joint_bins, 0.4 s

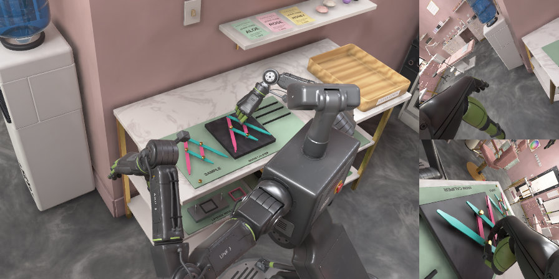R joints 33 67 -33 93 105 -71 -87, 451 -342 51, 28 0 -96, -3 100 -1, 2, tips 18 33 106, 19 58 108, 7 43 68, -10 41 60, -22 40 55. L joints 6 95 38 121 97 -94 34, 344 373 357, 0 0 -100, -100 0 0, 96, tips 15 12 123, 21 -106 124, 4 -106 125, -13 -107 122, -28 -104 102. Torso joints 364. Base. Camera -252 913 1289, 41 -60 -69, -78 -62 7

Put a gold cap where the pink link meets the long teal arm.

127 127 127 126 127 129 126 1 128 128 128 128 128 128 128 128 128 128 128 128 128 128 128 128 128 128 128 128 128 128 255 128 128 128 128 128 128 128 128 128 128 128 128 128 128 128 128 128 128 128
